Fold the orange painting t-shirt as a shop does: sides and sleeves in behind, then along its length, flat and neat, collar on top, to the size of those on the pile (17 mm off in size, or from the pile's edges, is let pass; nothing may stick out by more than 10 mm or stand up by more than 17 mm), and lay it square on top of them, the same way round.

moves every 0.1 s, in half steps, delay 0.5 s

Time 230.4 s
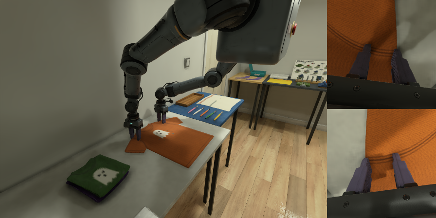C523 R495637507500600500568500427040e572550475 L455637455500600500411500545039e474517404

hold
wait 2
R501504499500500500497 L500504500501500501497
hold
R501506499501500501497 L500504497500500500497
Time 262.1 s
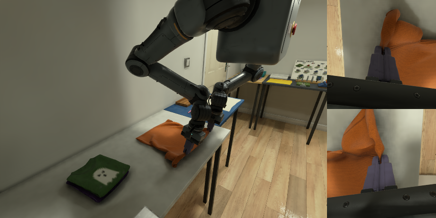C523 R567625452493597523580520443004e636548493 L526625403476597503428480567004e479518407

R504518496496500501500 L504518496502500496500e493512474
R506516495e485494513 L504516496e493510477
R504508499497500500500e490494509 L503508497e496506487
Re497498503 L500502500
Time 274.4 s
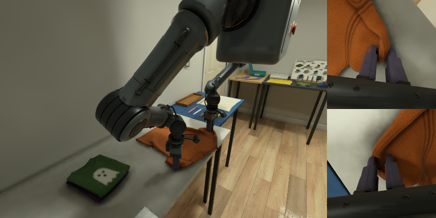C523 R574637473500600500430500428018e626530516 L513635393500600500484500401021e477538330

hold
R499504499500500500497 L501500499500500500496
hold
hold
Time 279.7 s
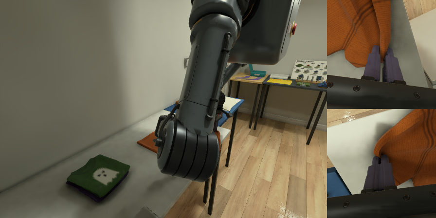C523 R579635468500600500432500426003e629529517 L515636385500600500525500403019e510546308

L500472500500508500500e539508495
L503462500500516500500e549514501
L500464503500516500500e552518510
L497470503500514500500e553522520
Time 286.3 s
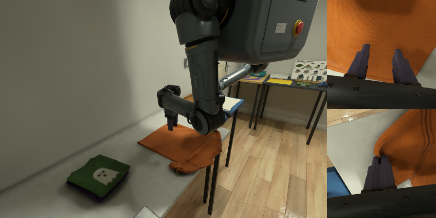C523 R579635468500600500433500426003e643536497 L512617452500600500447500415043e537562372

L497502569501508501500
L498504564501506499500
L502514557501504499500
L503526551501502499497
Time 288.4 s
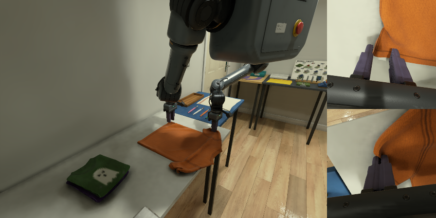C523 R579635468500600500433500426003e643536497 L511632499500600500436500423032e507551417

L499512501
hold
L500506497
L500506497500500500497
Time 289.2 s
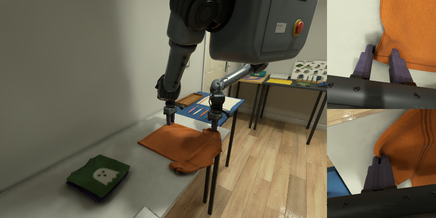C523 R579635468500600500433500426003e643536497 L511637500500600500436500423032e506549419

hold
L502506496500500500497
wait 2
L502506496500500500497
L502506496500500500490
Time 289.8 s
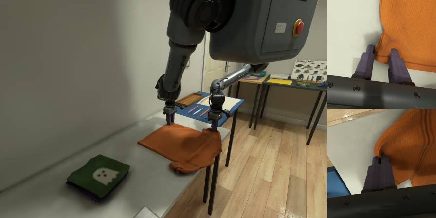C523 R579635468500600500433500426003e643536497 L511637500500600500436500423029e506549419

L503506497500500497500
L501506499500500497506
hold
hold
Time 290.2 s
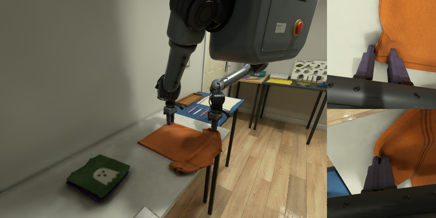C523 R579635468500600500433500426003e643536497 L511637500499600500437500423026e506549419

hold
hold
L502506496500500500497
hold
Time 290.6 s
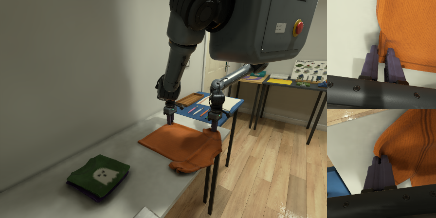C523 R579635468500600500433500426003e643536497 L510637499500600500437500423017e506549419

hold
L500506494
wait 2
L502506496500500500497
hold
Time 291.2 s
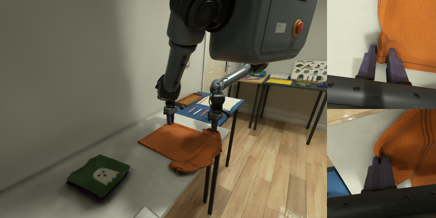C523 R579635468500600500433500426003e643536497 L511637500500600500437500423023e506549419

hold
L502506496499500499497
hold
hold
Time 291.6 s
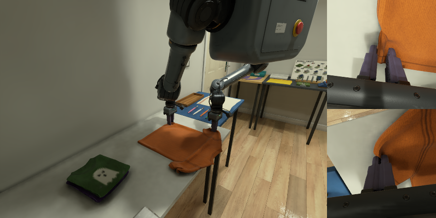C523 R579635468500600500433500426003e643536497 L511637500500600500437500423020e506549419

L503506497501500499497
hold
L502504496500500500494
L502504496499500499494
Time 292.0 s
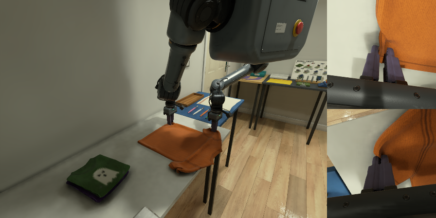C523 R579635468500600500433500426003e643536497 L510637499499600500437499423014e506549419

hold
hold
hold
hold
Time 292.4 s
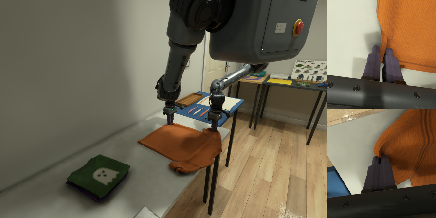C523 R579635468500600500433500426003e643536497 L510637499500600500437500423012e506549419

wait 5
R499498501 L499500499
R498494504 L497496500
R497494505 L494492503
R495496507500502500500 L493488507
R492496509 L491490508
R494498511 L491492511
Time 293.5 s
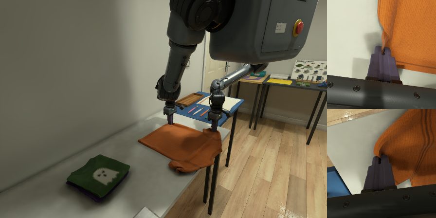C523 R579635468500600500433500426003e643536497 L510637499500600500437500422004e506549419

R494498511 L488494511
R492498512 L487496512
R491498511 L485498510
R491498511 L487498512
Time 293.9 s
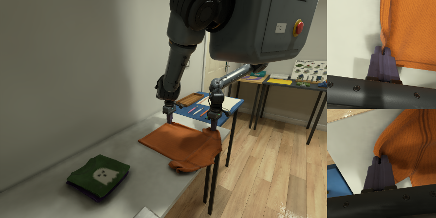C523 R578634470500600500432500426003e643536497 L509635500500600500437500423004e506549419

R494498511 L487498512
R494500511 L488498511
R495500510 L488500508
R495500507 L488500508
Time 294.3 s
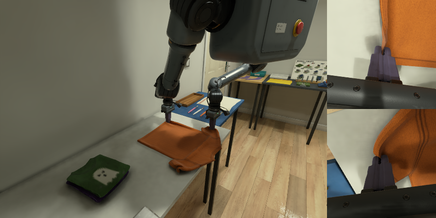C523 R577634472500600500432500426003e642535498 L506634502500600500437500422004e505547421

R497500505
hold
hold
hold
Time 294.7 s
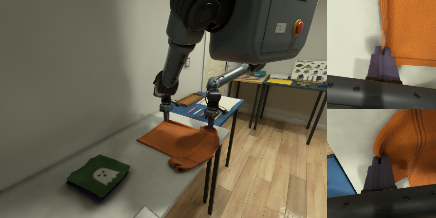C523 R575634475500600500432500426003e641535498 L504634505500600500437500423004e504545424

hold
hold
hold
R500500497
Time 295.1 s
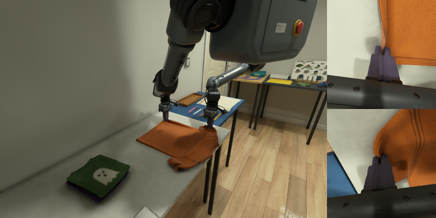C523 R574633476500600500432500426003e640535499 L503634506500600500437500423004e504543426

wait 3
Re505508493
Re517524474
Re525536459
Re525538450
Re523538447
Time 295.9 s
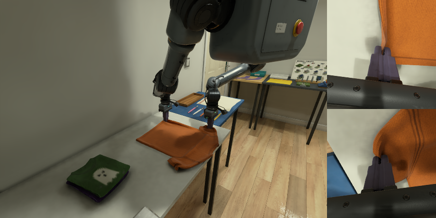C523 R574633475500600500432500426003e640535498 L503634505500600500437500423004e504543426

Re519538446
Re515536444
Re510534443
R499500501e508534440
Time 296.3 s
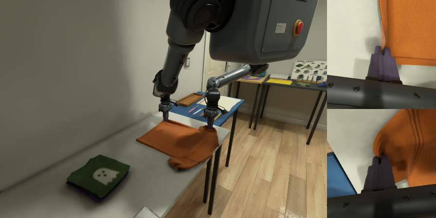C523 R574633475500600500432500426003e643540493 L503634506500600500437500423004e504544426

Re505532437
Re501530435
Re498528435
Re497526433
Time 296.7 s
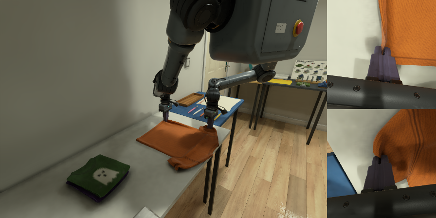C523 R574633475500600500432500426003e648548481 L503634505500600500437500423004e504543426

Re494522433
Re491518433
R500500500e491516436
Re494512439
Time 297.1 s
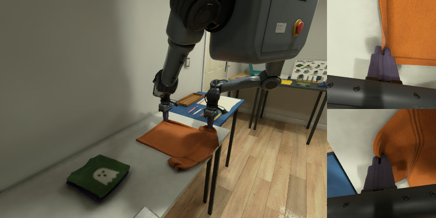C523 R574633475500600500432500426003e649555467 L503634506500600500437500423004e504543426

Re496508445
Re498504453
Re501502459
R500500500e504500462
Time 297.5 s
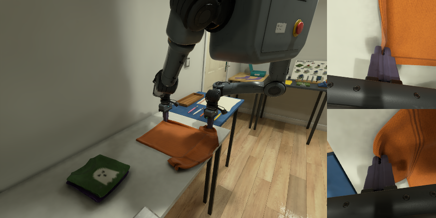C523 R574633475500600500432500426003e647560452 L503634505500600500437500422004e504543426

Re506500468
Re507498472
Re507498475
Re507498478
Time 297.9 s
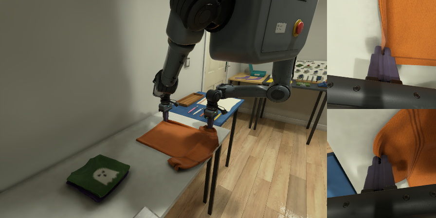C523 R574634475500600499432500426003e645562440 L503634505500600500437500423004e504543426

Re507496481
hold
R500492500500498500500e502498487
R501482501500496500500e500500482 L501496501
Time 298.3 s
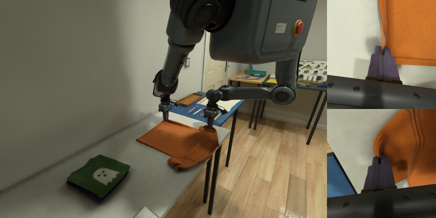C523 R574634475500600499432500426003e645562431 L503634506500600500437500423004e504543426

R499478499500494500500 L500494500501498501500
R500476500501494499500 L499496499500496500500
R499476499500494500500 L499496499500496500500
R497476497500494500500 L499494499
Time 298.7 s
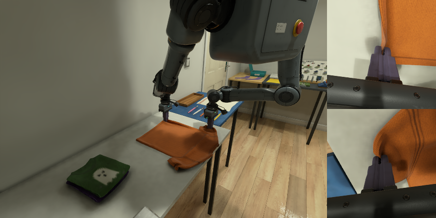C523 R574634475500600500432500426003e646561427 L503634505500600500437500422004e504543426

R499474496500494500500 L497496497500498500500
R497472497500494500500 L499494499500496500500
R496472496500494500500 L499492499500496500500
R497472494501494499500 L497492497500496500500
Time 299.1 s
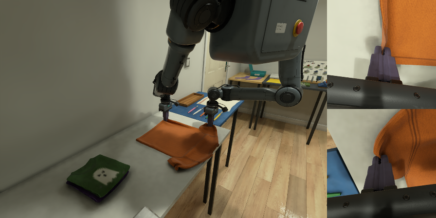C523 R574629475500600500435500424003e645561424 L503633505500600500438500422004e504544425

R495470488 L496492496
R490468485 L497490494
R483466478 L496488493501500499500
R479464470 L495488491
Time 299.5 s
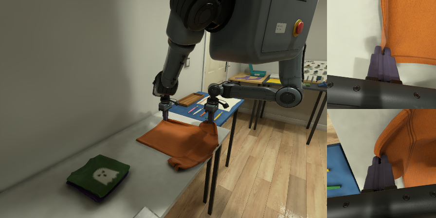C523 R574623474500600500439500421003e643561420 L502632505500600500440500420004e504545424

R475468466501498499500 L494488490501500499500
R472474463 L492490488501500499500
R471480462501500499500 L491494490504500496500
R470482460503500497500 L489496488507500493500
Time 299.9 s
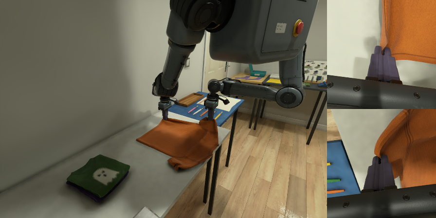C523 R572616472500600500441500419003e641561417 L502630504500600500441500419004e504546422

R470488457504500496500 L491496487509500495500e491512475
R469492456504500496500 L491496487509500495500
R467496457504500496500 L488498487509500492500
R469500456504500496500 L491500487509500492500
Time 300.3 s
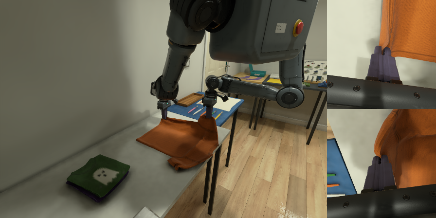C523 R567609465501600501442502419003e641561417 L500627502501600502441502419004e503549418

R469508456504500496500 L491502487509500495500
R470514457504500496500 L491506487509500495500
R470518460504500496500 L491506487509500492500
R472522463504500496500 L492506488509500492500
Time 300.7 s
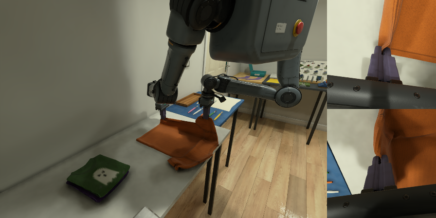C523 R560606455503600505442506419003e641562423 L498626499505600508441509419004e502552412

R475524466503500497500 L492508491509500495500
R479526470503500497500 L492508491507500496500
R488518481 L496504496504500496500
R495506494 L499502499
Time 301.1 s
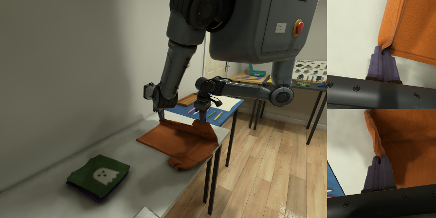C523 R553608445507599509442512420003e637563430 L496627496510598515442518420004e501554406

R500500500500498500500
hold
hold
hold
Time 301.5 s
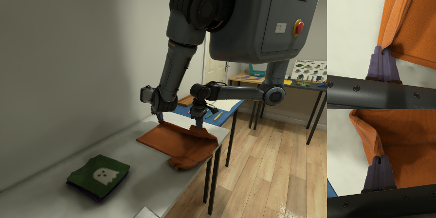C523 R548613438510599513442516420003e631564435 L494628494515597521443526422004e500556401

hold
hold
hold
hold
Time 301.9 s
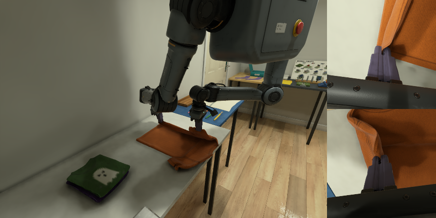C523 R547614437510599513443516420003e630564436 L494629493516596522443527422004e500556401

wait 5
R491514490501500499500 L497504497503500497500
R484528479504500499500 L495508494506500495500
R483532478506500497500 L493510493507500496500
R488530484 L497510494507500496500
R492530488503500497500 L499508496506500495500
R494528490503500497500 L497508497506498495500
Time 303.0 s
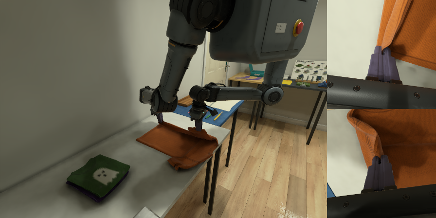C523 R547614437510599513443517420003e630564436 L494629494516596522443527422004e500556401

R493526493503500497500 L499508499507500496500
R495526491 L499508499506500497500
R496526493501500499500 L499508499504500496500
R496526496503500497500 L499506499504500496500
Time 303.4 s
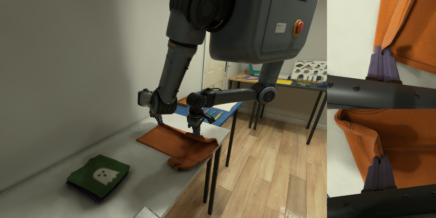C523 R544621432512598517443520420003e625564440 L493631492519594527444533424004e500557398

R497526497 L499506499504500496500
R499522499501500499500 L499506499504500496500
R500514500 L500504500
hold
